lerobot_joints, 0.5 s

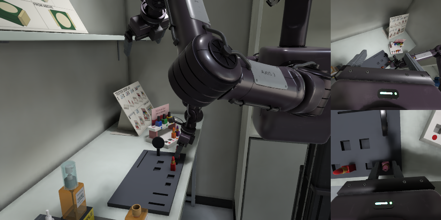R joints 91 49 -121 119 -53 -31 -28, 438 -186 39, 34 0 -94, 1 -100 0, 35. L joints 104 45 -50 102 -83 14 -55, 510 68 544, 43 -65 -62, -63 -71 31, 110. Torso joints 767. Base. Camera 265 804 559, 22 -93 -29, -97 -23 0
{"right_j1.pos": 91.3, "right_j2.pos": 48.9, "right_j3.pos": -121.2, "right_j4.pos": 118.6, "right_j5.pos": -52.9, "right_j6.pos": -31.4, "right_j7.pos": -28.3, "right_grip.pos": 32, "left_j1.pos": 103.6, "left_j2.pos": 44.8, "left_j3.pos": -50.4, "left_j4.pos": 101.6, "left_j5.pos": -83.3, "left_j6.pos": 14.2, "left_j7.pos": -55.0, "left_grip.pos": 100, "t1.pos": 766.6, "forward.pos": 0.0, "left.pos": 0.0, "turn_left.pos": 0.0}

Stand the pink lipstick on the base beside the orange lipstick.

{"right_j1.pos": 91.3, "right_j2.pos": 48.9, "right_j3.pos": -121.2, "right_j4.pos": 118.7, "right_j5.pos": -53.0, "right_j6.pos": -31.5, "right_j7.pos": -28.2, "right_grip.pos": 12, "left_j1.pos": 103.6, "left_j2.pos": 44.8, "left_j3.pos": -50.4, "left_j4.pos": 101.6, "left_j5.pos": -83.3, "left_j6.pos": 14.2, "left_j7.pos": -55.0, "left_grip.pos": 100, "t1.pos": 766.6, "forward.pos": 0.0, "left.pos": 0.1, "turn_left.pos": 0.0}
